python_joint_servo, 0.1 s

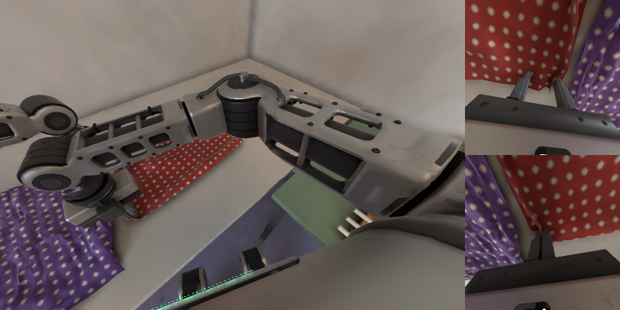R joints 81 -18 -96 77 83 -85 73, 311 177 820, 0 0 -100, 39 -92 0, 2. L joints 95 49 -111 101 91 -71 -106, 449 227 818, 1 -2 -100, -39 92 -2, 46. Torso joints 348. Base. Head -17 52. Camera 112 -22 1215, 59 -18 -78, -30 -96 0
right.servo_j([1.419, -0.317, -1.682, 1.349, 1.446, -1.477, 1.279])
right.gripper.move(0.002)
left.servo_j([1.664, 0.849, -1.945, 1.756, 1.585, -1.240, -1.847])
left.gripper.move(0.046)
torso.move(0.348)
base.move(0.000, 0.000, 0.000)
head.move(-0.301, 0.900)

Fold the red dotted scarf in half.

right.servo_j([1.417, -0.317, -1.682, 1.348, 1.446, -1.476, 1.279])
left.servo_j([1.655, 0.836, -1.949, 1.745, 1.579, -1.241, -1.842])
